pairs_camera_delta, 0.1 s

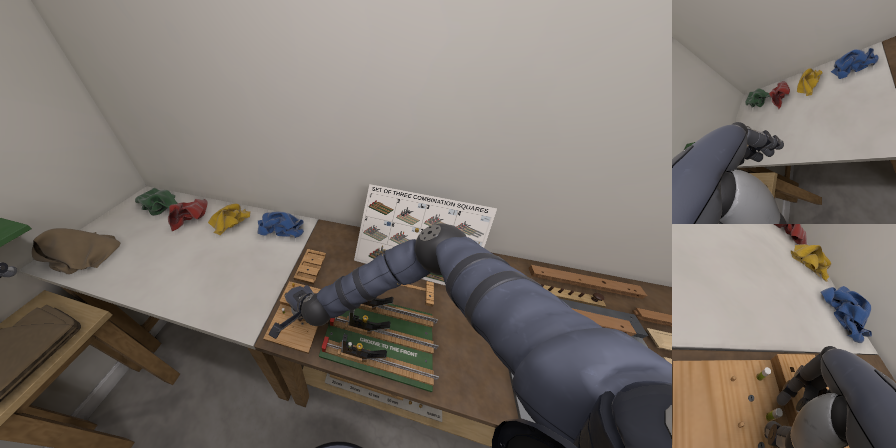R -122 279 764, -4 70 72, -56 -61 56, 9, tips 16 30 124, 15 64 126, 6 43 74, -10 40 66, -21 39 60. L -437 101 284, 0 74 68, 24 66 -71, 96, tips 15 12 123, 21 -106 124, 4 -106 125, -13 -107 122, -28 -104 102. Base. Camera 745, 0 -74 -68

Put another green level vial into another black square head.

R: position x=+0 y=+0 z=+0 grip=-7 thumb thumb_x=-1 thumb_y=+5 thumb_z=+0 index index_x=+0 index_y=-6 index_z=+0 middle middle_x=+0 middle_y=+0 middle_z=-1 ring ring_x=+0 ring_y=+1 ring_z=-1 little little_x=+0 little_y=+0 little_z=+0 | L: position x=+0 y=+0 z=+0
